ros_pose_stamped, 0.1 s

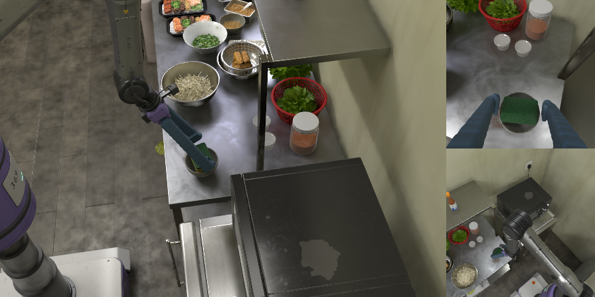R 679 143 104, 41 9 -91, 22 -98 1, 108. Camera 653 -907 1402, 6 63 -78, 99 -14 -4
pose: {position: {x: 0.6791, y: 0.1431, z: 0.1041}, orientation: {x: -0.971, y: -0.108, z: -0.213, w: 0.021}}
gripper: {position: 0.1078}

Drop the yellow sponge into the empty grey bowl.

pose: {position: {x: 0.6797, y: 0.1431, z: 0.1156}, orientation: {x: -0.971, y: -0.108, z: -0.212, w: 0.020}}
